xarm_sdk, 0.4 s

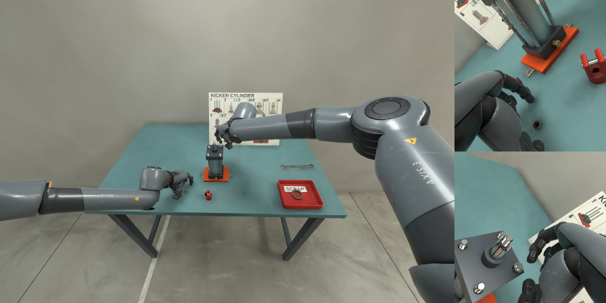R 704 13 163, 0 1 -100, 85 53 0, 11, tips 17 27 108, 26 66 109, 6 43 75, -13 40 66. L 563 194 18, -1 0 -100, -94 35 1, 38, tips 17 -12 113, 27 -89 124, 6 -44 75, -13 -41 66. Base. Head 0 42. Camera 134 0 635, 74 0 -67, 0 -100 0
right.set_servo_cartesian([703.6, 13.0, 162.6, 180.0, -0.4, 122.0])
right.set_gripper_position(101)
right.move_thumb(17.1, 26.7, 107.7)
right.move_index(25.7, 65.8, 109.0)
right.move_middle(5.6, 43.5, 75.0)
right.move_ring(-13.1, 40.3, 66.2)
left.set_servo_cartesian([562.6, 193.7, 18.2, 179.5, -0.1, -110.3])
left.set_gripper_position(337)
left.move_thumb(16.9, -11.6, 113.3)
left.move_index(27.4, -88.9, 124.1)
left.move_middle(5.6, -43.6, 74.8)
left.move_ring(-13.1, -40.6, 66.5)
base.move(0.0, 0.0, 0.0)
head.move(0.0, 42.0)

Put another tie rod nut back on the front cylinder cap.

right.set_servo_cartesian([703.4, 12.9, 162.7, 179.9, -0.4, 122.0])
right.move_thumb(17.0, 26.6, 107.7)
right.move_index(25.6, 66.2, 109.0)
right.move_middle(5.6, 43.5, 75.1)
right.move_ring(-13.3, 40.3, 66.3)
left.set_servo_cartesian([561.6, 193.7, -1.5, 179.7, -0.5, -110.0])
left.set_gripper_position(152)
left.move_thumb(17.0, -23.0, 107.9)
left.move_index(25.9, -68.8, 109.2)
left.move_middle(5.6, -43.5, 74.7)
left.move_ring(-13.3, -40.5, 65.9)
head.move(0.1, 42.0)
